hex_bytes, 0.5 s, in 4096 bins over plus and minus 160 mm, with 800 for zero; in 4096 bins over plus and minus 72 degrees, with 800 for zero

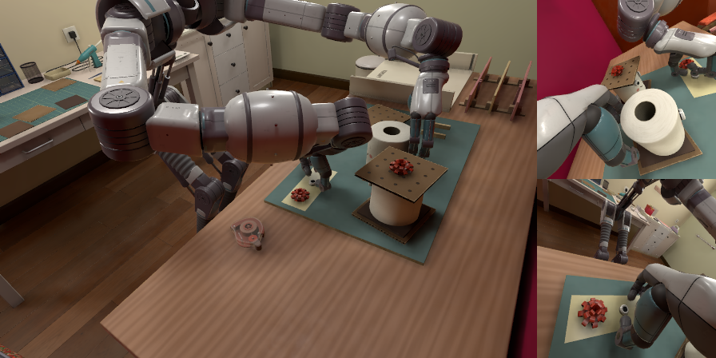R 70 578 721, 0 100 0, -38 0 92, 21, tips 24 28 133, 25 86 135, 9 55 93. L 330 497 745, 0 100 0, 25 0 97, 66, tips 21 -15 153, 30 -101 155, 6 -101 155. Base. Camera 1396, -6 61 79, 100 9 0

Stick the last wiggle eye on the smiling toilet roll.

8117FA87D800800800DBE80180F7F58097DA7F98007FA7EA80080080080080080071D800800800800800800800800800800800800
